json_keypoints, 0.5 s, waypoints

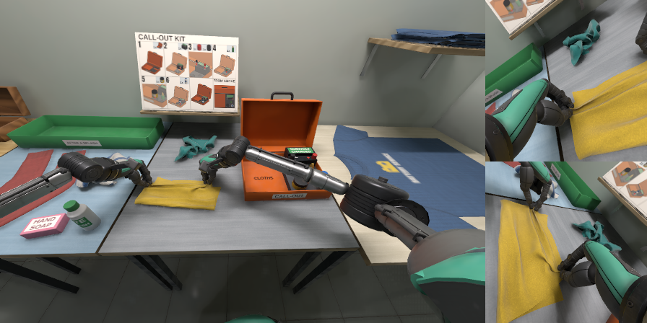R 586 -31 815, -4 14 -99, 86 51 4, 0, tips 15 41 124, 25 49 125, 6 56 123, -10 42 56, -22 42 51. L 625 186 815, 1 -15 -99, -98 21 -4, 0, tips 15 -41 124, 24 -51 126, 6 -48 124, -10 -42 56, -22 -41 51. Base. Head -16 33. Camera 163 -25 1278, 71 -23 -66, -27 -96 4
{"right": {"points": [590.1, -47.0, 934.1, 577.0, -35.8, 815.0, 594.2, -25.5, 815.7], "thumb": [14.7, 40.6, 124.2], "index": [24.9, 49.5, 125.5], "middle": [5.7, 56.3, 123.4], "ring": [-10.1, 41.7, 56.3], "little": [-21.7, 41.6, 50.6]}, "left": {"points": [624.6, 203.5, 934.1, 615.6, 188.0, 815.0, 635.1, 183.9, 815.7], "thumb": [15.3, -40.6, 123.9], "index": [24.0, -51.4, 125.6], "middle": [6.5, -47.6, 124.4], "ring": [-9.7, -41.8, 56.2], "little": [-21.8, -41.4, 50.9]}, "base": [0.0, 0.0, 0.000], "head": [-0.280, 0.570]}

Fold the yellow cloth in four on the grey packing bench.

{"right": {"points": [574.3, -46.7, 960.9, 560.8, -35.9, 841.7, 578.0, -25.7, 842.4], "thumb": [17.4, 58.3, 117.1], "index": [21.3, 39.5, 121.8], "middle": [5.5, 53.1, 122.1], "ring": [-10.1, 42.7, 55.9], "little": [-21.4, 41.9, 50.7]}, "left": {"points": [621.5, 203.0, 956.4, 611.8, 187.9, 837.4, 631.3, 183.8, 838.0], "thumb": [16.9, -56.4, 117.7], "index": [21.9, -43.0, 122.5], "middle": [5.5, -41.1, 121.3], "ring": [-10.2, -42.7, 55.7], "little": [-21.1, -40.6, 51.7]}, "base": [-0.1, 0.1, 0.000], "head": [-0.279, 0.570]}
